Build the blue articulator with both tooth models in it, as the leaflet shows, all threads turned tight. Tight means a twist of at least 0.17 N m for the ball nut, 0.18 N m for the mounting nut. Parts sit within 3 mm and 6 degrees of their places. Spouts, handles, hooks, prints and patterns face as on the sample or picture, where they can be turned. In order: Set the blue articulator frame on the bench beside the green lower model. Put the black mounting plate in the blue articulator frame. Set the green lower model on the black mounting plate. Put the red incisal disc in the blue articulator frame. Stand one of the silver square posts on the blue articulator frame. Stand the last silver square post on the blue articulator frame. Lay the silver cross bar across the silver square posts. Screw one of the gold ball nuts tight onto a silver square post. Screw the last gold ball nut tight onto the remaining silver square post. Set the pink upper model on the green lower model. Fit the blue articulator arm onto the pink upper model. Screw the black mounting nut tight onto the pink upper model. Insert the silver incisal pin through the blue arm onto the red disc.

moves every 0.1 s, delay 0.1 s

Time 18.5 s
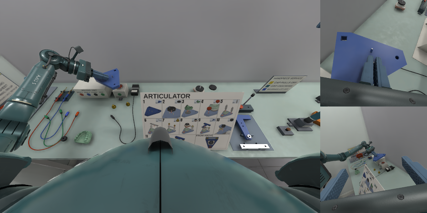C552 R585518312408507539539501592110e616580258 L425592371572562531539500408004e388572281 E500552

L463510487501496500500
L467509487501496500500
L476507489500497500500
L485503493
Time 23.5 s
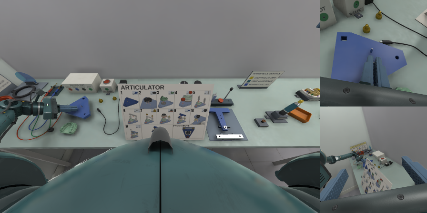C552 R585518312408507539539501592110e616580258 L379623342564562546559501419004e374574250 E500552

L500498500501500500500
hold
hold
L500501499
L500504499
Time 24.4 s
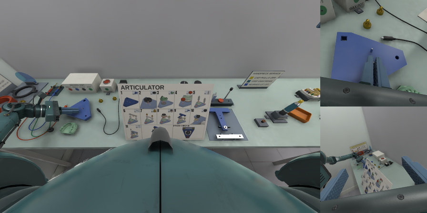C552 R585518312408507539539501592110e616580258 L379628342564561547559500419004e376577251 E500552

L500503500
L499503500
hold
L499503500500499500500
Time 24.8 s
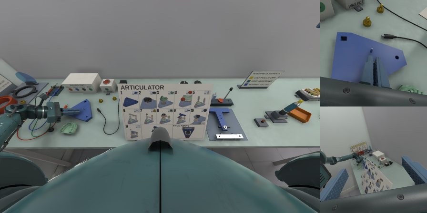C552 R585518312408506539539501592110e616580258 L378629342564561547559500419004e376577252 E500552

L500503500500499500500
hold
R500501501500500500462
R500505503499501498500
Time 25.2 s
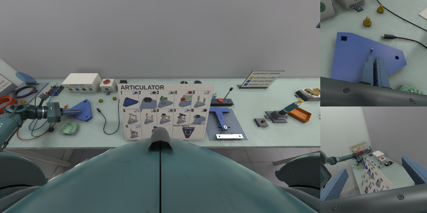C552 R585518312408507539539501592110e616580258 L378629342564561547559500419004e376577252 E500552

R499512507498503496500
R498523511497506493500
R499535514495508490500
R500543516494509488500
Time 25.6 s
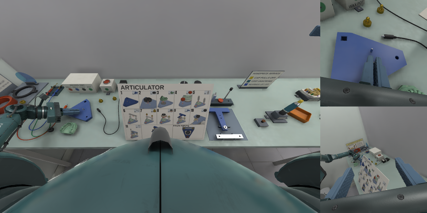C552 R585526316412515544545501589076e616582255 L378629342564561547559500419004e376577252 E500552

R500547516493509487500
R500550515492510487500
R500551514491510487500
R500550513491510488500
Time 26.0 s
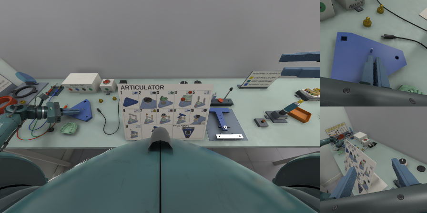C552 R585547322423536553557501582072e614587248 L378629342564561547559500419004e376577252 E500552

R501550513491510488500
R501549513491510488500
R501548513490510489500e496505490
R501546513490509490500e497504494
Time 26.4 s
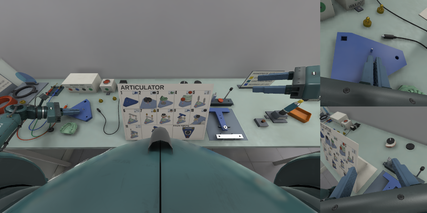C552 R585566327438554557567500574072e613589242 L378629342564561547559500419004e376577252 E500552

R500541512491508491500
R500531509493507493500
R500519506495505496500
R500509503
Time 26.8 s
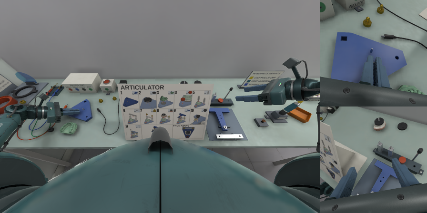C552 R586585332453569555577500564072e612590240 L378629342564561547559500419004e376577252 E500552

hold
hold
hold
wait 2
Re511488494
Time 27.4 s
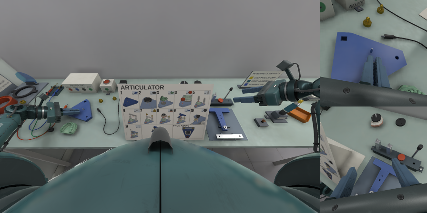C552 R586586333454570555577501564072e612590240 L378629342564561547559500419004e376577252 E500552

Re522475487
Re525467485
Re523466486
Re521465488
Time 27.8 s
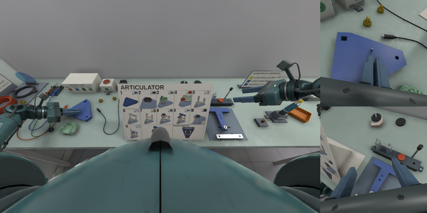C552 R586586333454570555577500564072e622577235 L378629342564561547559500419004e376577252 E500552

Re518464491
Re515465493
Re513466494
Re511468495
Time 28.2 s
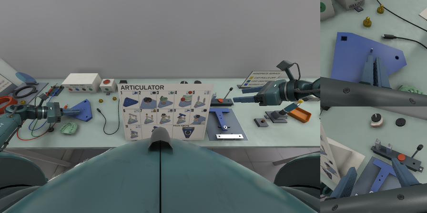C552 R586586333454570555577500564072e629562231 L378629342564561547559500419004e376577252 E500552

Re508471498
Re506475499
Re505477499
Re504480499
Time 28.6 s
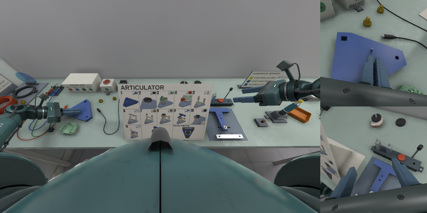C552 R586586333454570555577500564072e632551230 L378629342564561547559500419004e376577252 E500552

Re502485502
Re502488500
Re501489502
hold
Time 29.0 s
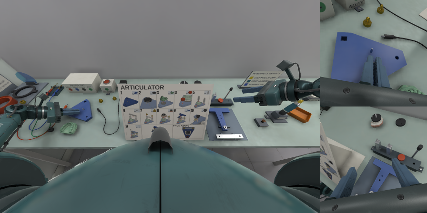C552 R586586333454570555577500564072e632545231 L378629342564561547559500419004e376577252 E500552

hold
hold
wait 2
Re499506500
Re499511498
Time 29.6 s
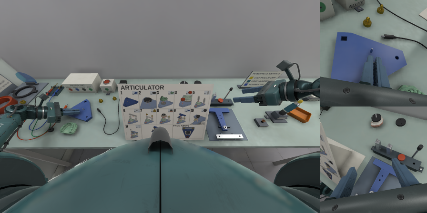C552 R586586333454570555577500564072e632545231 L378629342564561547559500419004e376577252 E500552

Re498513500
Re498514499
Re497516500
Re496519501
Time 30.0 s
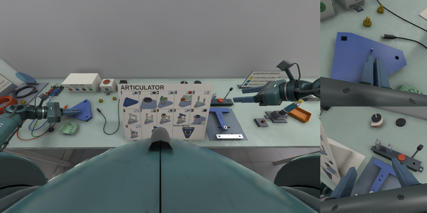C552 R586586333454570555577500564072e631552230 L378629342564561547559500419004e376577252 E500552

Re496519500
Re494523502
Re492527503
Re493522502
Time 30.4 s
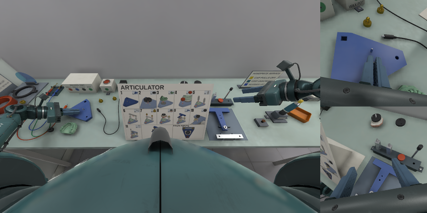C552 R586586333454570555577500564072e629562231 L378629342564561547559500419004e376577252 E500552

hold
hold
L500501500
L500501500499500501513
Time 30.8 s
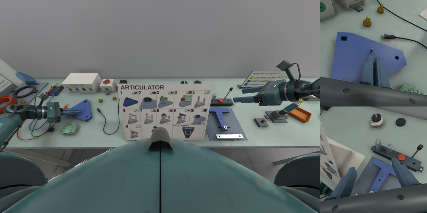C552 R586586333454570555577500564072e628564231 L378629342564561547559500419004e376577251 E500552

L500500500
hold
hold
hold
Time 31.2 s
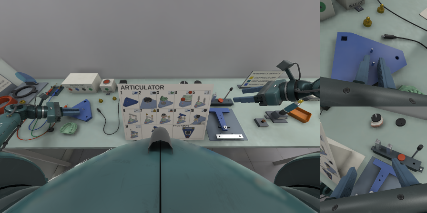C552 R586586333454570555577500564072e628564231 L378629342563562547559500419017e376577251 E500552

hold
R500499507500502500500 L500497500
R499499515500505500500 L500492500
R499500523500507500500e507479518 L500485498500498500500
R499502528500508500500e507475523 L500479496499496500500
R500503525500508500500e503483523 L500471492499493501500
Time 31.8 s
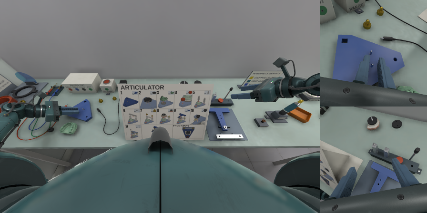C552 R585586340459570558582501558072e631555238 L379624342562562548561500421017e373573247 E500552

R501504520500506500500 L500464488498490502500e484471466
R500503511500504500500 L503459486498488502500e488474464
R499502504 L504458487498487502500e496487466
L502457486497486503500e501497469
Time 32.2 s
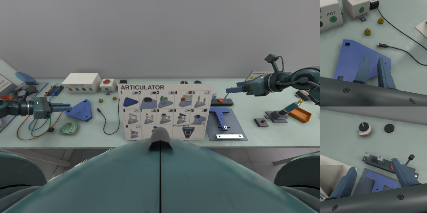C552 R585587347464570561586501551072e630556243 L379608337553565555572500431017e368564232 E500552

R500500500 L500454484497485503500
L501454483497485502500
L502456482497486502500
L501465484497488501500
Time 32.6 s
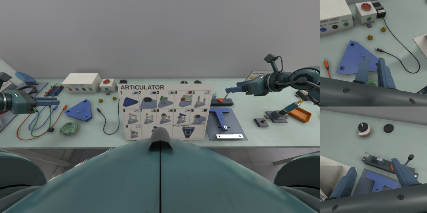C552 R585587347464570561586501551072e630556243 L380589330537569562586501448017e370563221 E500552

L501477489498492501500
L501487493499495500500
hold
hold
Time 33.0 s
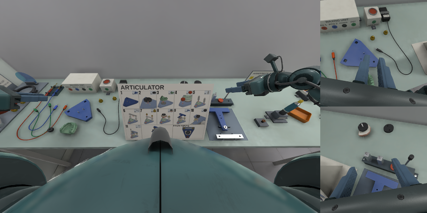C552 R585587347464570561586501551072e630556243 L381579325529571564591501458017e371564219 E500552

hold
hold
hold
B506505500
B515514500
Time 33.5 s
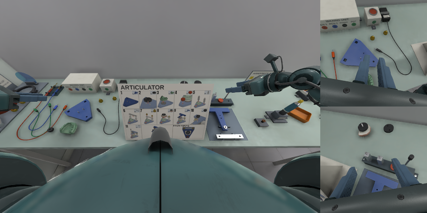C552 R585587347463570561586501551072e630556244 L380579325529571564591501458017e370564219 E500552

B525521500
B529525500
L499501501 B527524500
B520518500
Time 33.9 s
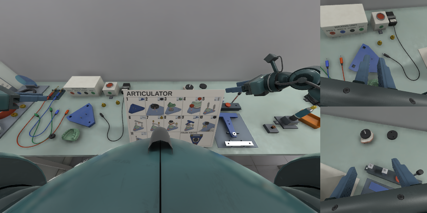C552 R585587347464571561586501551072e631556243 L381580325529571564591500458017e371564218 E500552

B510508500
hold
hold
hold
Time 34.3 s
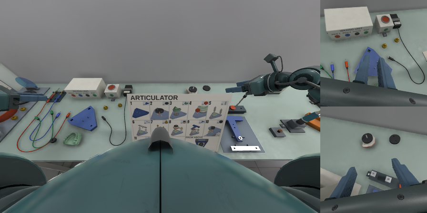C552 R585587347463570561586501551072e630556243 L380579325529571564591501458017e370564219 E500552

hold
hold
hold
R500503506500502500500
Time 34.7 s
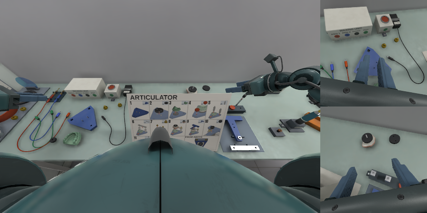C552 R585587347464570561586501551072e630556243 L380580325529571564591500458017e370564219 E500552

R499507513500504500500
R499513523501508500500
R499519532501511500500
R499523538500513500500
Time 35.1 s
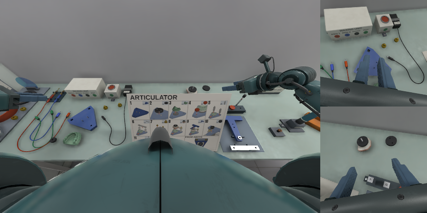C552 R585592357470570565591500541072e626566251 L380580325529571564591500458017e370564219 E500552

R499526541500514500500
R499528542500515500500
R500528540500515500500
R500529539500515500500
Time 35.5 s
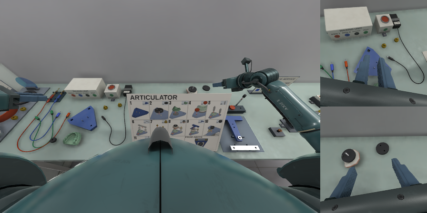C552 R585604374484570569598501521072e614579265 L380580325529571564591500458017e371564219 E500552

R500529538500514499500
R500527536500514499500
R501525533501513500500
R501518524501509500500
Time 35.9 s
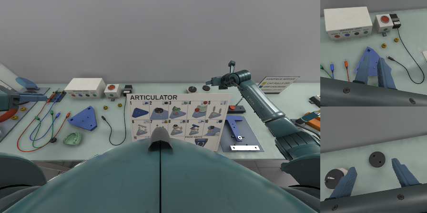C552 R585616390498570571600501502072e601585277 L380580325529571564591500458017e371564219 E500552

R501512515500506500500
R501505507
hold
R501500500
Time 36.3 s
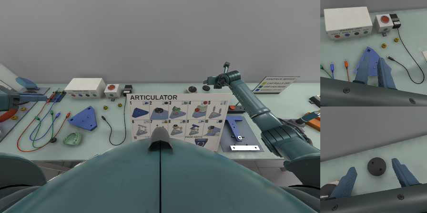C552 R585619394502570571600501497072e597585281 L380580325529571564591500458017e371564219 E500552

hold
R500501500
R500504503
R500508506499500500500
R501514510498500500500
R501519512497500500500
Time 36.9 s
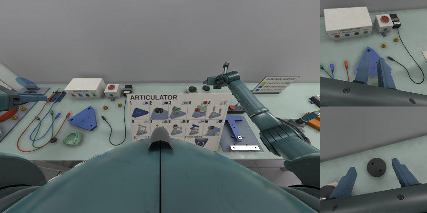C552 R585621396502571571600501497072e595585283 L380580325529571564591500458017e371564219 E500552

R500521512
R500520510499500500500
R500517505
R500514502
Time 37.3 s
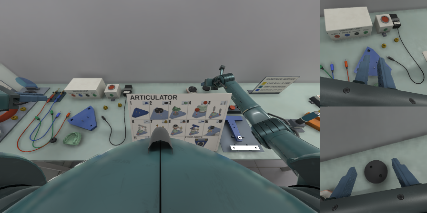C552 R585630400502573568600501497072e589584288 L380580325529571564591500458017e371564219 E500552

R501510500
R500506500
R500503500
hold
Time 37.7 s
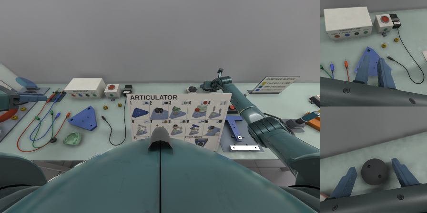C552 R585634400502573569600500497072e588585288 L380580325529571564591500458017e371564219 E500552

hold
R500500500499501500469
hold
R499500500500500500500
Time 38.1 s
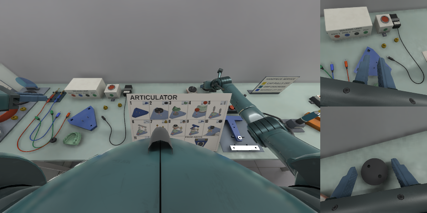C552 R585634400503573568600500496061e588584289 L380580325529571564591500458017e371564219 E500552

R500500500
hold
hold
hold
hold
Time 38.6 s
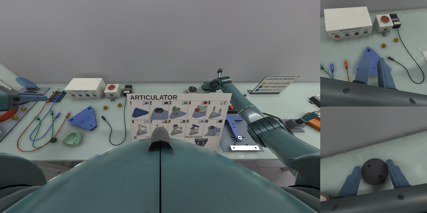C552 R585634400502573568600500496052e588584288 L380580325529571564591500458017e371564219 E500552

R500495500
R499489500500498500500
R496477499500495500500
R493467497500492500500
R490456496500489500500
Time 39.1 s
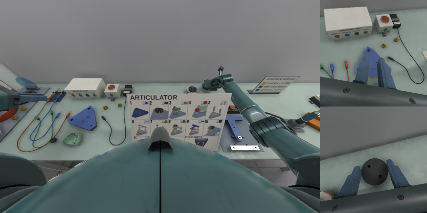C552 R584627400499573568600500501052e592583287 L380580325529571564591500458017e371564219 E500552

R487452495500486500500
R484449495500484500500
R482450494500484500500e509486504
R480451492500484500500e505487506
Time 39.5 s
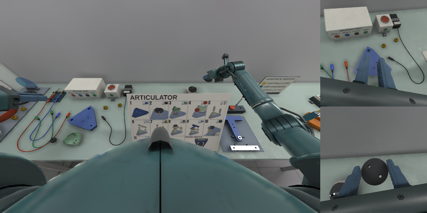C552 R578606398485573567598500522052e598577288 L380580325529571564591500458017e371564219 E500552

R478452491500485501500
R476453490500485501500
R473455489500484500500
R470456488500484500500
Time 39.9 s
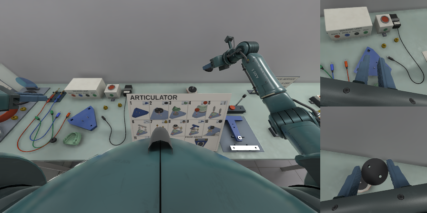C552 R568585394470573562590500544052e599570292 L380580325529571564591500458017e370564219 E500552

R467460487499485500500
R463463485500484500500
R461467484500484500500
R460472483500485500500
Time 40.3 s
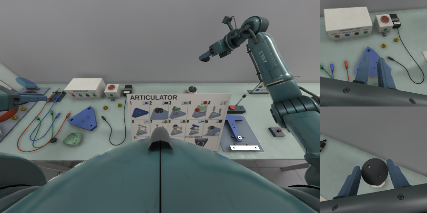C552 R553568388457573553577500563052e596564297 L380580325529571564591500458017e371564219 E500552

R463479484500487500500
R470486487500490501500
R481492492500494501500
R490497496500497500500
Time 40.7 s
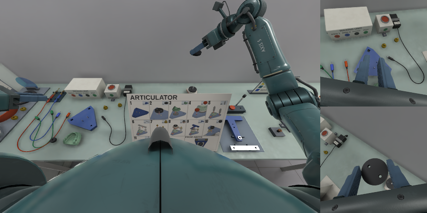C552 R539560382448573545565500576052e592561300 L380580325529571564591500458017e371564219 E500552

hold
hold
hold
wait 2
R501500500
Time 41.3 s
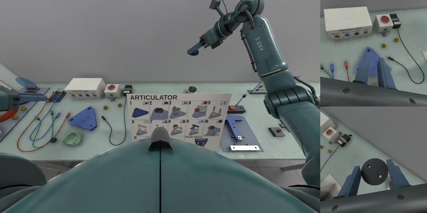C552 R537559381447573544564500577052e592561301 L380580325529571564591500458017e371564219 E500552

hold
hold
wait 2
B499503500
B498507500
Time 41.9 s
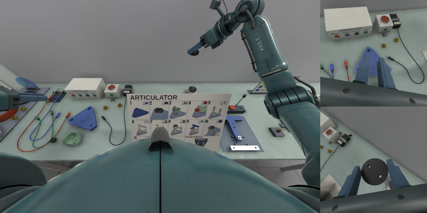C552 R537559381447573544564500577052e592561300 L380580325529571564591501458017e370564219 E500552

B496511500
B495514500
B495517500
R500500500 B494520500
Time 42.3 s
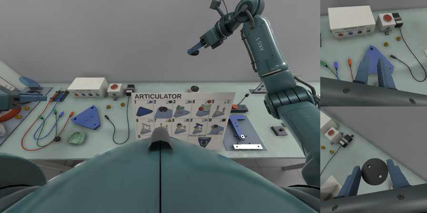C552 R537559381447573544564500577052e592561301 L380580325529571564591501458017e370564219 E500552

B493524499
B492527499
B491529500
B490530500
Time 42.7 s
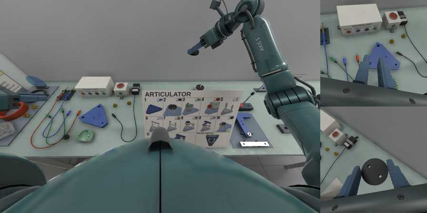C552 R537559381447573544564500577052e592561300 L380580325529571564591500458017e371564219 E500552

B490532500
B490535499
B489537499
B489537500
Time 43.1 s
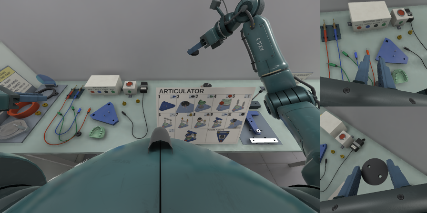C552 R537559381447573544564500577052e592561300 L381580325529571564591500458017e371564219 E500552

B488539500
B488539500
B488539499
B488539499
